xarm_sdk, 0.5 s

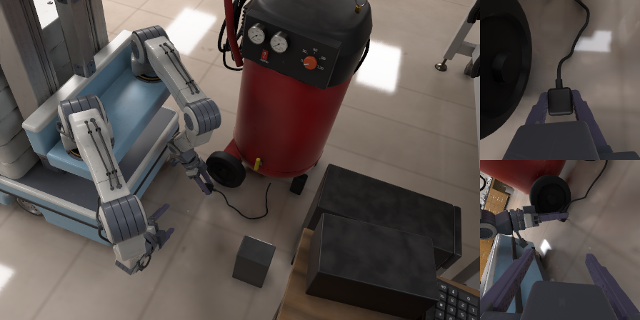R 496 -154 149, 3 90 -42, 36 -40 -84, 80. L 546 88 51, 49 5 -87, 15 -99 2, 35. Camera 850 -788 1317, -14 64 -76, 94 34 11
right.set_servo_cartesian([496.0, -153.7, 149.1, -116.8, -19.7, 8.1])
right.set_gripper_position(850)
left.set_servo_cartesian([545.7, 88.5, 50.9, 178.4, -29.2, 9.4])
left.set_gripper_position(371)

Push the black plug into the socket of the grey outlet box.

right.set_servo_cartesian([496.0, -153.7, 149.1, -116.9, -19.7, 8.1])
left.set_servo_cartesian([595.5, 59.3, 64.3, 177.0, -14.5, 28.6])
left.set_gripper_position(265)
